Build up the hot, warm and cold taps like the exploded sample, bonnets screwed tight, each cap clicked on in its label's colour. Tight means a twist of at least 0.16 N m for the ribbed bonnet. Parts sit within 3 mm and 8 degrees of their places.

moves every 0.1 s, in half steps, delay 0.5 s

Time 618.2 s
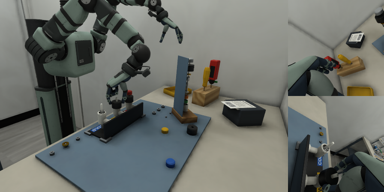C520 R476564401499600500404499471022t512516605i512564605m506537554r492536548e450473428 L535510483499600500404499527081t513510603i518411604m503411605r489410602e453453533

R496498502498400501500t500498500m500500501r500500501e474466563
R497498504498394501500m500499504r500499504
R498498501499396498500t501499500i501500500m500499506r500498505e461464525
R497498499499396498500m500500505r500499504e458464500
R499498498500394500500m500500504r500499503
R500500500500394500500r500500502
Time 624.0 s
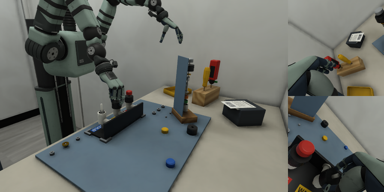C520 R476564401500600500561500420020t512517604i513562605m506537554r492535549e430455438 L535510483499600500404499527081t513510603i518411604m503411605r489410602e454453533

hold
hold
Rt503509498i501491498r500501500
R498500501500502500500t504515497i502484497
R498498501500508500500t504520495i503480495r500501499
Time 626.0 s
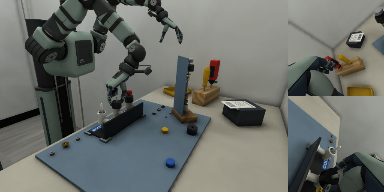C520 R476565401500600499417500444018t511518604i513561605m506537553r492536547e448470432 L535510483500600500404500527081t513510603i518411604m503411605r489410602e453453533

hold
R497498504500536500500
R497498504500568500500
R498500501500550500500
R499498498500520500500t508521494
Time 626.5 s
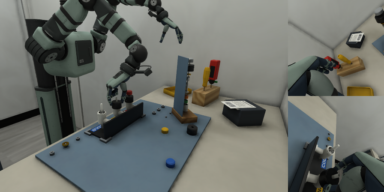C520 R476565401500600500412500452018t510518604i513561605m506538553r492536547e448471430 L535510483499600500404499527081t513510603i518411604m503411605r489410602e454453533

hold
hold
Rt508516496i501485496
Rt503505499i500495499
Rt500499500i500501500
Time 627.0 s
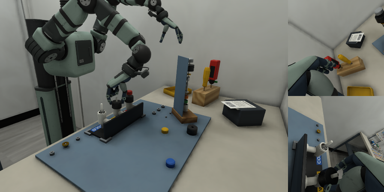C520 R476565401500600500402500481018t509519604i513560605m506538552r492536547e450474425 L535510483499600500404499527081t513510603i518411604m503411605r489410602e454453533

hold
Rt501499500
R498498501499494498500i501500500
R498498501499462498500t501497500i500502500
R498498501500430500500t502494500i500505500m500499503r500499502
R497498504500414500500t503495500i500506500m500499505r500499504
R497498504500412500500t503498500i500503500r500499504
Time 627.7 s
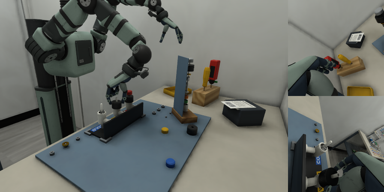C520 R476565401500600500401500483021t507517604i512563605m506538552r492536547e450475424 L535510483499600500404499527081t513510603i518411604m503411605r489410602e454453533

R498498501500412500500i500499500m500500505r500499505
R497498499499412498500t502500500i500498500m500500505r500499504
R497498499499414498500t501500500r500499504
R498498501499420498500m500500503
R499498503500450500500
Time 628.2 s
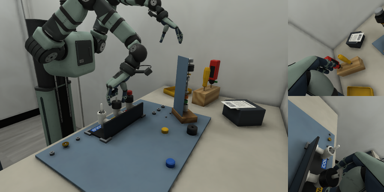C520 R476565401500600500418500442028t510512604i513567605m506537555r492535549e447470432 L535510483499600500404499527081t513510603i518411604m503411605r489410602e453453533

R498500501500482500500
R500500500
hold
hold
hold
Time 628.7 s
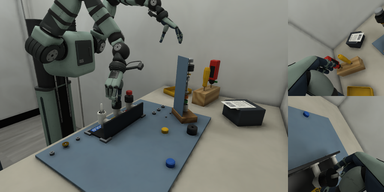C520 R476564401500600500486500401028t512512604i513567605m506537562r492534555e438461438 L535510483499600500404499527081t513510603i518411604m503411605r489410602e454453533

R496498500
R496498497
hold
hold
hold
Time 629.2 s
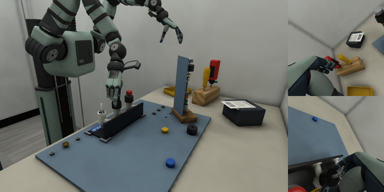C520 R476564402500600500494500400028t512512604i513567605m506537563r492534555e437460438 L535510483499600500404499527081t513510603i518411604m503411605r489410602e454453533

R496500502t500502500i500498500
R496502502t500505500i500495500
Rt500508500i500492500
Rt500510500i500495500
Rt500501500i500500499
Rt501506499i501491498m500500499
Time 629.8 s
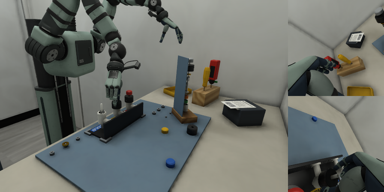C520 R476564401500600500494500400028t512512604i513567605m506537563r492534555e437460438 L535510483499600500404499527081t513510603i518411604m503411605r489410602e454453533

Rt502514497i502482496m500500497r500500498
Rt502521494i503477494
Rm500500497r500500497
R498498501500502500500t503522494i503478494m500500497
R498498501500508500500r500500498
R500498500500516500500i502478493m500500497r500500498
R500500500500546500500
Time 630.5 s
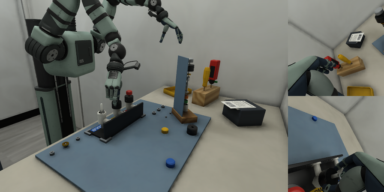C520 R476565401500600500494500400019t512517604i513561605m506537561r492534554e437460438 L535510483499600500404499527081t513510603i518411604m503411605r489410602e454453533

R498498501500574500500m500500498r500500498
R498498501500556500500t507522494m500500498r500500498
hold
R498498501499504498500t513522494m500500498r500501498
hold
hold
